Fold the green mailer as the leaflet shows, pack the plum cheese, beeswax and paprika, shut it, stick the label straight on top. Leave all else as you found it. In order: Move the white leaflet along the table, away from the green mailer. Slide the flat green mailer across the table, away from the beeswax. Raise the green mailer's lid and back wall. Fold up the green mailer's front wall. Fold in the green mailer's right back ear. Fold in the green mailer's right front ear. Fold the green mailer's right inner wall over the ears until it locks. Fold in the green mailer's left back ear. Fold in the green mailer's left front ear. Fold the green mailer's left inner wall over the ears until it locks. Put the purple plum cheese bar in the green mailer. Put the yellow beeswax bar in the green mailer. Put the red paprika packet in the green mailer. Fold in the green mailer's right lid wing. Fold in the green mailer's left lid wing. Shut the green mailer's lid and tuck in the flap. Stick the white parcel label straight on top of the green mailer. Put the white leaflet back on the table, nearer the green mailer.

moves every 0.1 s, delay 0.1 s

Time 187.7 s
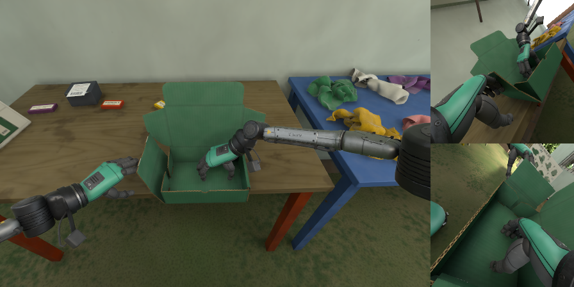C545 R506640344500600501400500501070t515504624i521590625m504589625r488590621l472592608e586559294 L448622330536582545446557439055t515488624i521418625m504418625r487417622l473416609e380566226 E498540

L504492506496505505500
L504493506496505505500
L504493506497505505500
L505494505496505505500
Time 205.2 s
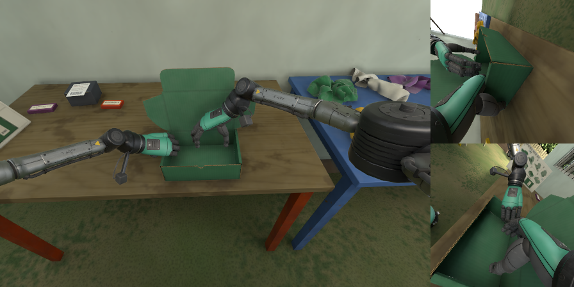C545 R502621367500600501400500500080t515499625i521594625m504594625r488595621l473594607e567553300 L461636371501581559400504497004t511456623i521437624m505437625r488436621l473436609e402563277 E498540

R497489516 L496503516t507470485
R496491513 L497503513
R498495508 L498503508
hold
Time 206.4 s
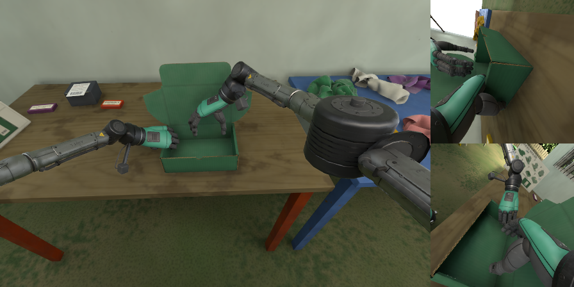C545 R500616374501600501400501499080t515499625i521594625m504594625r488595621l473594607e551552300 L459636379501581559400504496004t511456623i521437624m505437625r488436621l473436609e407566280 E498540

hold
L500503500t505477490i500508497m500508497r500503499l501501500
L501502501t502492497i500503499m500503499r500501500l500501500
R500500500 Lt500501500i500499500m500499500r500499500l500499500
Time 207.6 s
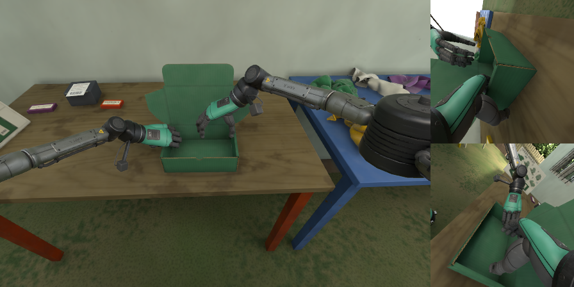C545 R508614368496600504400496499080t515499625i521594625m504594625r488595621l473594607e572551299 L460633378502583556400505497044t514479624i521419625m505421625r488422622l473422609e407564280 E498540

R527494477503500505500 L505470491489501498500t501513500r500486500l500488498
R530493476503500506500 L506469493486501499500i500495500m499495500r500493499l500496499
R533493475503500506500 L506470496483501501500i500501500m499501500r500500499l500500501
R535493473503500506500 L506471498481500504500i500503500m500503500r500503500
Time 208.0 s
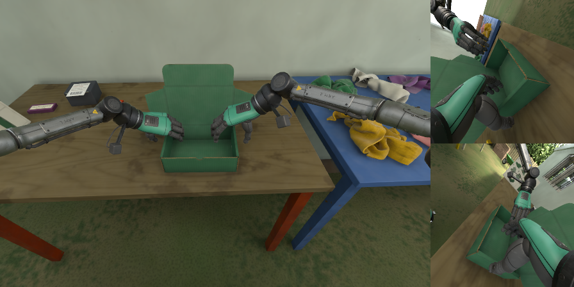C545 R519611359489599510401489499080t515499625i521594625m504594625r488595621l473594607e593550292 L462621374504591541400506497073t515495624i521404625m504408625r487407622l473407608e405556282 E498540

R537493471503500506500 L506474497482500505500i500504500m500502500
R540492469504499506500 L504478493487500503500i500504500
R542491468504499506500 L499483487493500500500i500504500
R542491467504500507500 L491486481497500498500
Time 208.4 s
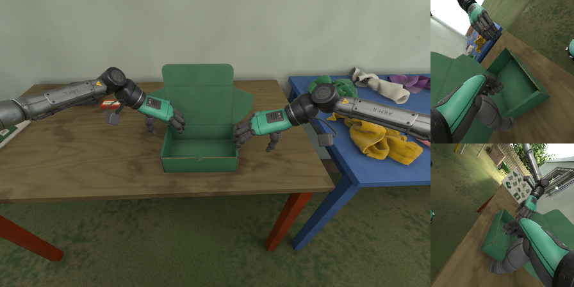C545 R535608346480597516402481498080t515499625i521594625m504594625r488595621l473594607e612549277 L464611371500598520400500497071t515495624i521409625m504410625r487410622l473410609e411548288 E498540

R538493470503500506500 L483488476498500496500
R523496482502499503500 L475489470499500494500
L469491465500501492500
R499500500 L464494462500500491500
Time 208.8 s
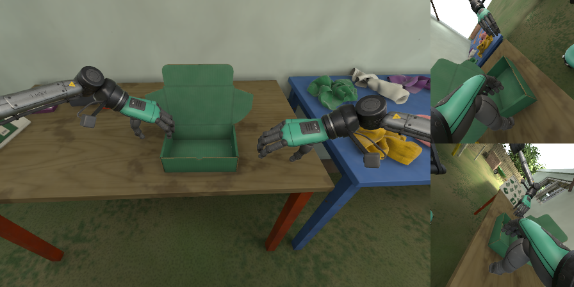C545 R548605337474594521403474497080t515499625i521594625m504594625r488595621l473594607e624548261 L456606360506598518400507497070t515495624i521411625m504410625r487410622l473410609e400546281 E498540

R499500501499500500500 L461495460501500490500
L461497458502500489500
L463498461502500489500
L477499476501500492500
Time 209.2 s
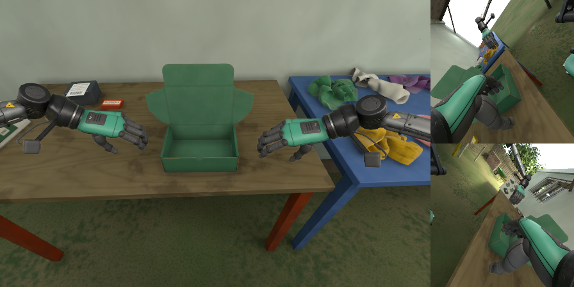C545 R548605337474594520404474497080t515499625i521594625m504594625r488595621l473594607e624548261 L441604343520596521402521497070t515495624i521411625m504410625r488410622l473410609e385547261 E498540

L491500492
hold
hold
hold
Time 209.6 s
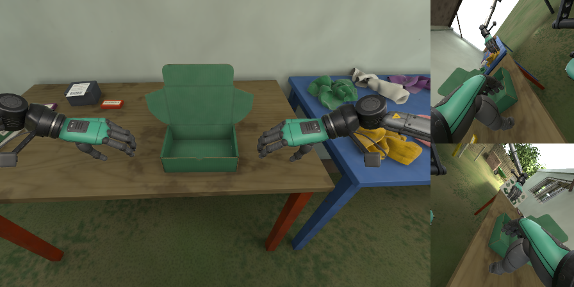C545 R548605337474594520404474497080t515499625i521594625m504594625r488595621l473594607e624548261 L437604339525594521403526497070t515495624i521411625m504410625r487410622l473410609e381547253 E498540

hold
R500499498 L500499498
R500498499 L500499498
hold
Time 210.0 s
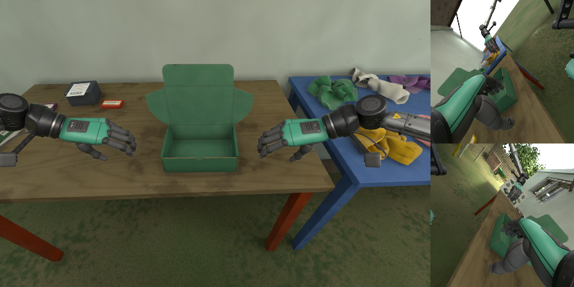C545 R548605336474594520403474497080t515499625i521594625m504594625r488595621l473594607e624548261 L437604339525595521403526498070t515495624i521411625m504410625r488410622l473410609e381547253 E498540

R500499500
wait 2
R492489515506506505500t500504500i500494500m500495500r500494500l500495502 L503495515506493498500t500501500i500499500m500499500r500499500l499498499
R483479531513511510500t500510500e498499504 L506491530512487497500
R480473536515514512500i500494500m500495500r500494500l500495501 L505488536514484496500
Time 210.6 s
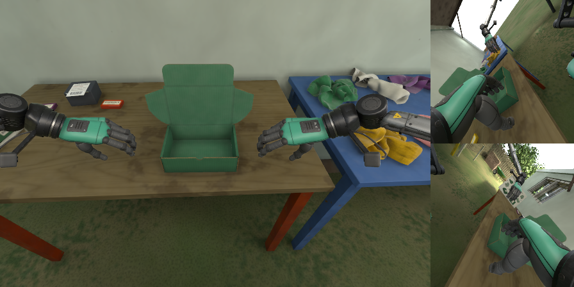C545 R546603339472593524404471499078t515500625i521593625m504593625r488594621l473593608e624548261 L438603341525594525404527495070t515495624i521411625m504410625r487410622l473410609e381547253 E498540

R482470535515515513500t500504500i500495500m500495500r500495500l500497500 L502486536515483495500
R486468534515516514500t500499500i500498500m500499500r500496500 L497485534515482495500
R491466533514517514500t500507500i500495500m500498500 L492483531515482495500
R497464531514518514500t500501500i500499500m500498500 L490480530514482495500
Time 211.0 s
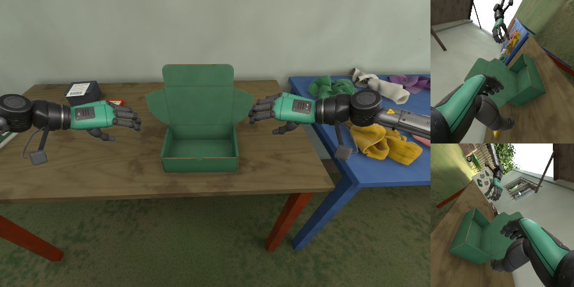C545 R539591355464579549412453511064t515507625i521586625m504587625r488586621l473587609e623549263 L438598357522584549409536478071t515496624i521410625m504410625r487409622l473412609e381548253 E498540

R504463530514518515500t500504500i500497500 L489479530514481495500
R510463527513518515500t500498500i500501500m500498500 L488478528514481495500
R516463524512519515500 L487478525514481495500
R522463521512520515500 L483476522514481495500
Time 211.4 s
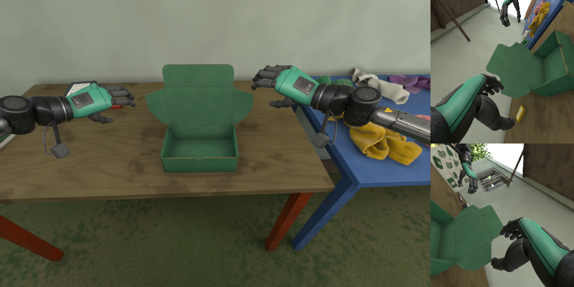C545 R540575369465560572428434521058t515511625i521583625m504585625r488585621l473587609e622555262 L433588370512571569420548464071t515496624i521410625m504410625r487409622l473412609e381549252 E498540

R528466520511521515500 L478476518514481494500
R535472518509523514500 L475477514512481494500
R540478515506524513500e491525493 L472481512510481495500
R541484511504522511500e495515494 L469482509509480495500
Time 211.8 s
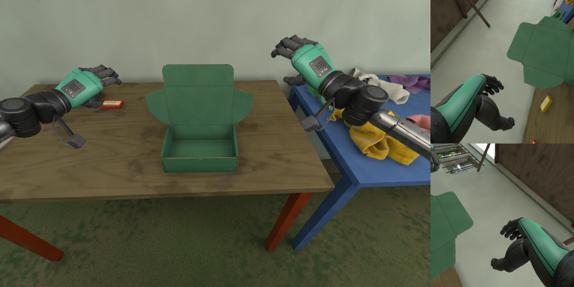C545 R551560378479542588452417528060t515509625i521584625m504584625r488585621l473587609e618569259 L424578379496557582437562454071t515496624i521410625m504410625r487409622l473412609e381556250 E498540

R539490508501519509500 L467486505508479494500e503515495
R533500504497515506500 L471491501505481495500
R528508500494511504500 L478498497500486496500
R523514497492507503500 L485505495496490496500
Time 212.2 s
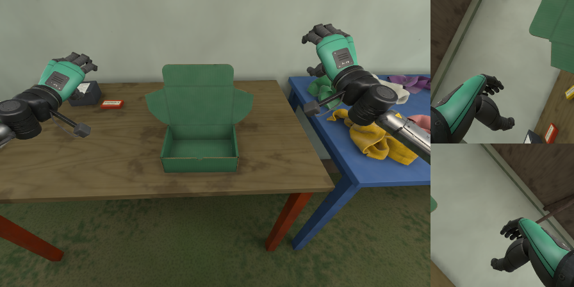C545 R568556382499540592472412538060t515509625i521584625m504584625r488585621l473587609e618572256 L410572381476549584457572445071t515496624i521410625m504410625r487409622l473412609e382561248 E498540

R520515495490505502500 L490512494493493495500
R518517493489503501500 L495516493491496495500
R517517492489502500500 L497516492490498496500
R515518490490500500500 L500516490490500496500
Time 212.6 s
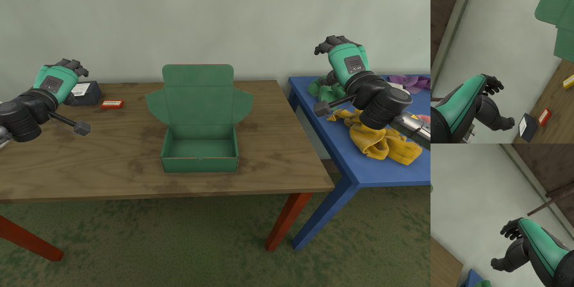C545 R577563380505552585479417552060t515509625i521584625m504584625r488585621l473587609e623565252 L405577379471558576469569435071t515496624i521410625m504410625r487409622l473412609e381558247 E498540

R515517488491499500500 L503517489490501495500
R514516486491497501500 L505517489489502495500
R513514485492496501500 L506516488489503495500
R512512484493495500500 L507514487490504495500
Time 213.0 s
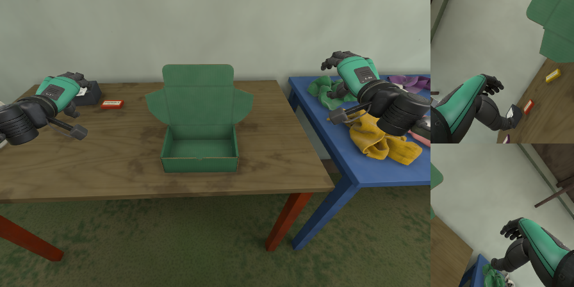C545 R584571374503563577479425563060t515509625i521584625m504584625r488585621l473587609e627557247 L406584374476571566472560425071t515496624i521410625m504410625r487409622l473412609e380554245 E498540

R511510483494494500500 L509513486491505495500
R511509481495494500500 L510511486491506495500
R511510479495493499500 L512510486491507495500
R509512477494492498500 L513509485492508495500
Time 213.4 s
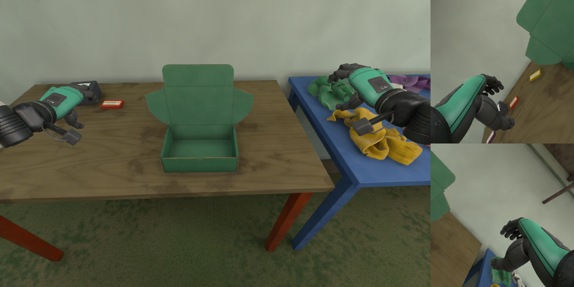C545 R589576367497570571474431567060t515509625i521584625m504584625r488585621l473587609e631546240 L410591368486581557470551419071t515496624i521410625m504410625r487409622l473412609e378551243 E498540

R508515474492491498500 L513508485492508495500
R507516474490491498500 L511506487493506495500
R506517476489492498500 L508504489495505496500
R505518477489493498500 L507504490496505497500
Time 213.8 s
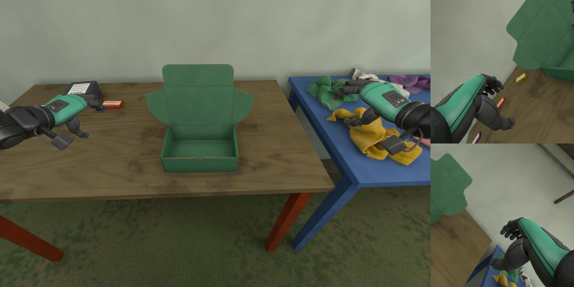C545 R592582356491578563463439570060t515509625i521584625m504584625r488585621l473587609e632533234 L415595362497588548465544417071t515496624i521410625m504410625r487409622l473412609e377547241 E498540

R504521472487491497500 L506505488494505498500
R503524464484489496500e500499484 L506508485492505498500
R504524458483487496500 L506509482491506498500
R505521455483486496500 L506510480490506499500
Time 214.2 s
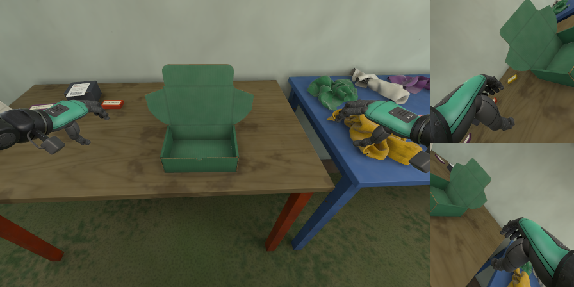C545 R593591343488588545451455575060t515509625i521584625m504584625r488585621l473587609e632533227 L418597356503591541460538417071t515496624i521410625m504410625r487409622l473412609e377546240 E498540

R505517452485485497500 L505508480490506499500
R506515451486485497500 L505507480491507499500
R505510461489487498500 L505506479492507498500
R503505476493492499500 L505505477491507498500
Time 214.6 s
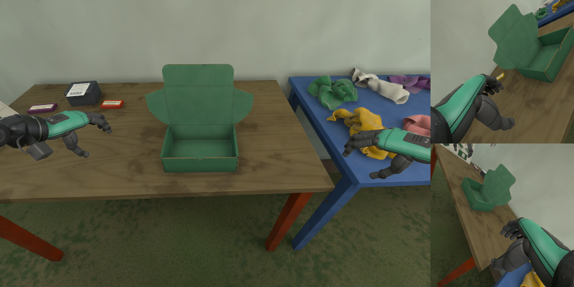C545 R595599322485596522434474571060t515509625i521584625m504584625r488585621l473587609e631529220 L421601347508596527453527416071t515496624i521410625m504410625r487409622l473412609e376544237 E498540

R501502490496496500500 L504504482493506499500
R500500497 L502502492
hold
hold
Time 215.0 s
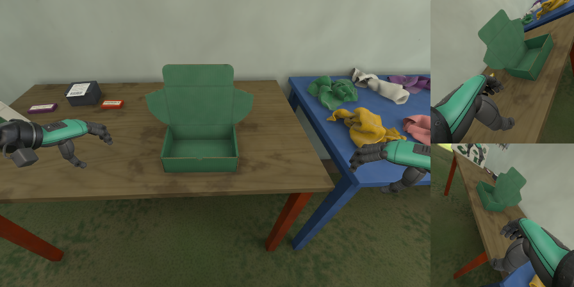C545 R596601315484598514429479567060t515509625i521585625m504584625r488585621l473587609e631527218 L422603340511598518446521418071t515496624i521410625m504410625r487409622l473412609e376543235 E498540

R500500500
hold
hold
R500501501
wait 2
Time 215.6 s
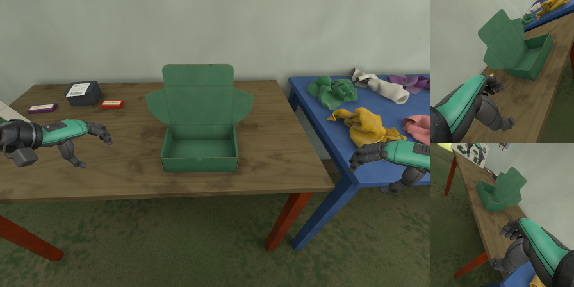C545 R596601316484598514429479567060t515509625i521585625m504584625r488585621l473587609e631527218 L422603340511598518447521418071t515496624i521410625m504410625r487409622l473412609e376543235 E498540

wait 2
B503505498
B508513494
B513523489
B518531486
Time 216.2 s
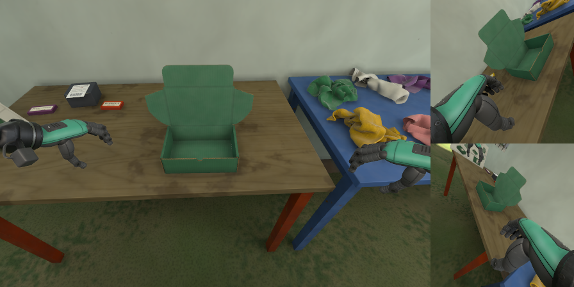C545 R596601316484598514429478567060t515509625i521584625m504584625r488585621l473587609e629528219 L422602340511598518446521418071t515496624i521410625m504410625r487409622l473412609e374543236 E498540

B524539483
B528545480
B531550477
B533554475
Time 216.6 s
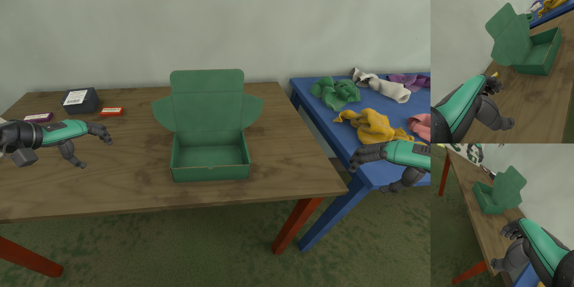C545 R596601316484598514429479567060t515509625i521585625m504584625r488585621l473587609e630528219 L422603340511598518447521418071t515496624i521410625m504410625r487409622l473412609e375543236 E498540

B535557474
B536559473
B536559473
B536558473
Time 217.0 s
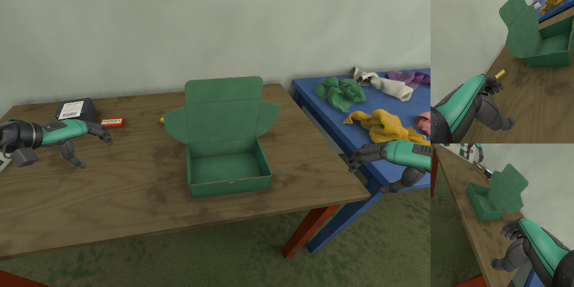C545 R596601316484598514429479567060t515509625i521585625m504584625r488585621l473587609e631528219 L422603340511598518447521418071t515496624i521410625m504410625r487409622l473412609e376543235 E498540

R501500500 B534555475
B531551477
B528545479
B524539482
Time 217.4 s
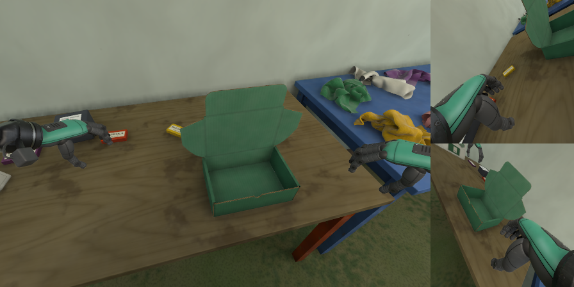C545 R596601316485598514429479567060t515509625i521585625m504584625r488585621l473587609e631527218 L422603340511598518447521418071t515496624i521410625m504410625r487409622l473412609e376543235 E498540

B519532485
B514524489
B509515493
hold
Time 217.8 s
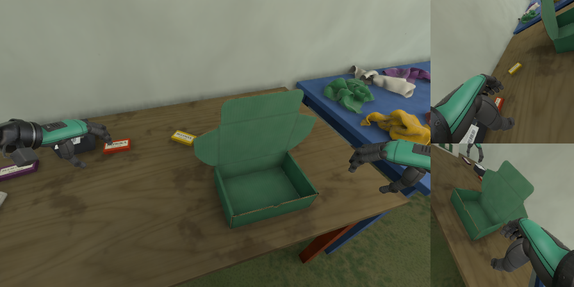C545 R596601315485598514429479567060t515509625i521585625m504584625r488585621l473587609e631527218 L423603340511598517447521418071t515496624i521410625m504410625r487409622l473412609e377543235 E498540

hold
hold
E508501
E529504
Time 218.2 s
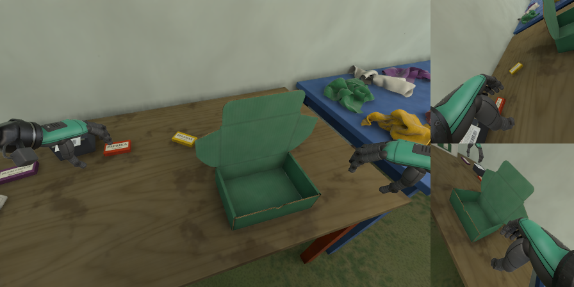C545 R596601316484598514429479567060t515509625i521584625m504584625r488585621l473587609e630528219 L422603340511598518447521418071t515496624i521410625m504410625r487409622l473412609e375543235 E498540

E554507
E567508
E558507
hold
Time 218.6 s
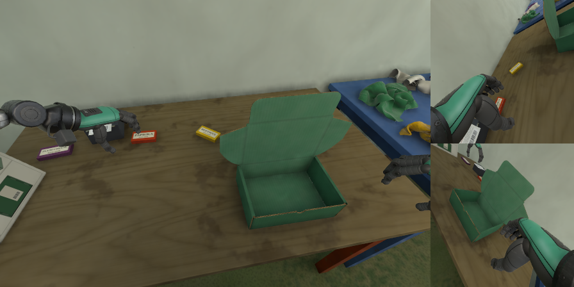C547 R610601299487598516441479578060t515509625i521585625m504584625r488585621l473587609e627527197 L443603352514598515433521428071t515496624i521410625m504410625r487409622l473412609e379543257 E508541

hold
hold
hold
hold
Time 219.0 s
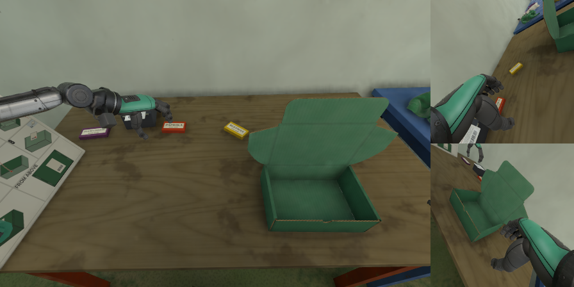C547 R618600285489598518451479585060t515509625i521585625m504584625r488585621l473587609e622527182 L458602359516598514425521437071t515496624i521410625m504410625r487409622l473412609e383542272 E515542

hold
hold
L481504508500493502500m500501500
L463508517499486505500
L454510521499483506500
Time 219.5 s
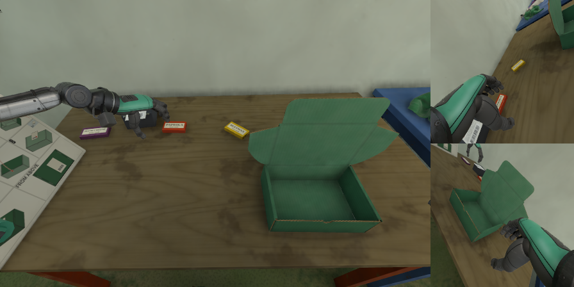C547 R618600285489598518451479585060t515509625i521585625m504584625r488585621l473587609e622527182 L453604361513598515429519432071t515496624i521410625m504410625r487409622l473412609e383542272 E515542

L455510521499483506500
L455510521499483507500
L455509521499483507500
L455510521499482507500
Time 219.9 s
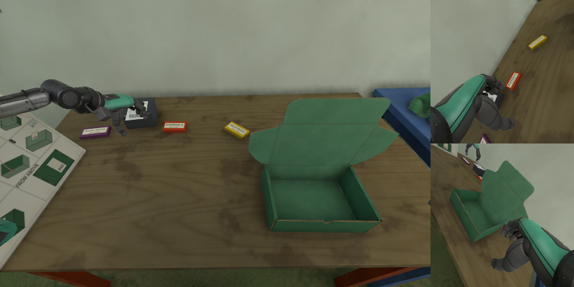C547 R618600285489598518451479585060t515509625i521585625m504584625r488585621l473587609e622527182 L433608370500599514447512416071t515496624i521410625m504410625r487409622l473412609e383542271 E515542

L455510521500482507500
L455510521500482507500
L455510521499483507500
L455510522499483507500
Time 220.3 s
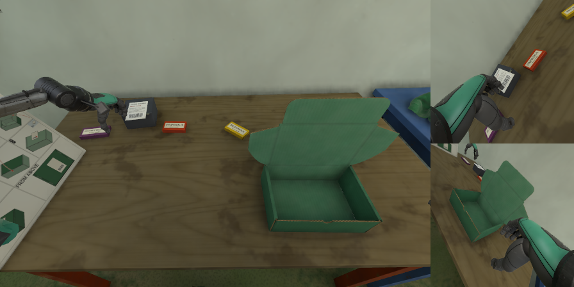C547 R618600285489598518451479585060t515509625i521585625m504584625r488585621l473587609e622527182 L414612379487599511470507405071t515496624i521410625m504410625r487409622l473412609e384544274 E515542

L456509522500482507500
L456510522500482507500
L455510522499483507500e515509521
L455510522499483507500e519509525
